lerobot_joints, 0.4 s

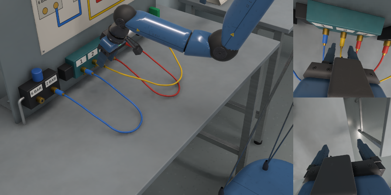R joints 3 22 88 0 -105 -3, 581 -240 133, 9 0 -100, 0 -100 0, 94. L joints 21 16 89 8 -79 -16, 602 385 113, 45 3 -89, 8 -100 0, 42. Torso joints 802. Base. Camera -362 1274 955, 52 -60 -61, -76 -65 -1
{"right_j1.pos": 3.0, "right_j2.pos": 22.0, "right_j3.pos": 87.9, "right_j4.pos": 0.3, "right_j5.pos": -104.9, "right_j6.pos": -3.0, "right_grip.pos": 100, "left_j1.pos": 21.0, "left_j2.pos": 15.8, "left_j3.pos": 89.3, "left_j4.pos": 7.5, "left_j5.pos": -79.4, "left_j6.pos": -16.4, "left_grip.pos": 44, "t1.pos": 801.6, "forward.pos": 0.0, "left.pos": 0.0, "turn_left.pos": 0.0}

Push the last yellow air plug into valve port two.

{"right_j1.pos": 3.0, "right_j2.pos": 22.1, "right_j3.pos": 87.6, "right_j4.pos": 0.3, "right_j5.pos": -104.9, "right_j6.pos": -3.0, "right_grip.pos": 100, "left_j1.pos": 24.3, "left_j2.pos": 6.8, "left_j3.pos": 110.6, "left_j4.pos": 8.8, "left_j5.pos": -92.1, "left_j6.pos": -17.7, "left_grip.pos": 46, "t1.pos": 801.5, "forward.pos": -0.1, "left.pos": -0.1, "turn_left.pos": 0.0}
